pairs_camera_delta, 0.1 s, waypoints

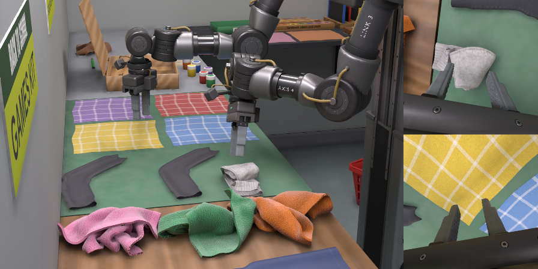R -174 -61 1793, 1 94 34, 48 -30 82, 36. L 87 43 1534, -9 100 -3, -16 1 99, 53. Base. Camera 1437, -1 -94 -34

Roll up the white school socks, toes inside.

R: position x=+0 y=+0 z=+0 rotation rx=-0.1 ry=-0.4 rz=-0.2 | L: position x=-1 y=+7 z=+10 rotation rx=-4.4 ry=+2.3 rz=-0.4 grip=+3 | base forward=+0 left=+0 turn_left=+0.0
